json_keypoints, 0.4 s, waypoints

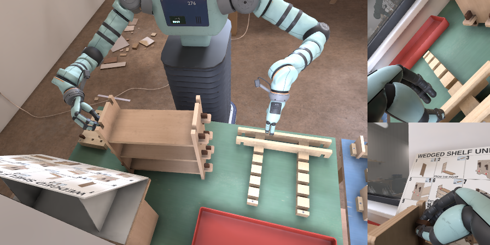R 644 -163 1106, 18 80 -57, 93 5 36, 3, tips 14 32 104, 18 48 105, 4 48 104. L 460 371 916, -1 0 -100, -100 4 1, 20, tips 13 -23 105, 18 -56 105, 4 -55 105. Base. Camera 991 298 1692, -53 -26 -81, -23 96 -15
{"right": {"points": [623.2, -258.9, 1174.2, 633.6, -163.3, 1101.4, 655.4, -162.1, 1109.9], "thumb": [13.6, 31.7, 103.6], "index": [17.7, 47.9, 105.2], "middle": [3.7, 47.6, 104.1]}, "left": {"points": [460.3, 370.8, 1035.9, 439.7, 371.9, 916.0, 479.4, 370.5, 915.7], "thumb": [12.8, -23.1, 104.7], "index": [17.6, -55.6, 105.0], "middle": [3.6, -55.4, 105.2]}, "base": [0.0, 0.0, 0.000]}

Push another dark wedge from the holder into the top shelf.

{"right": {"points": [626.4, -258.9, 1173.6, 632.5, -163.8, 1100.0, 651.6, -162.8, 1105.7], "thumb": [16.6, 50.1, 96.2], "index": [16.9, 34.5, 99.3], "middle": [3.8, 42.5, 101.9]}, "left": {"points": [460.5, 371.1, 1035.7, 440.1, 372.1, 915.9, 479.4, 370.7, 915.6], "thumb": [12.7, -23.4, 104.1], "index": [17.6, -55.8, 105.0], "middle": [3.7, -55.2, 104.9]}}
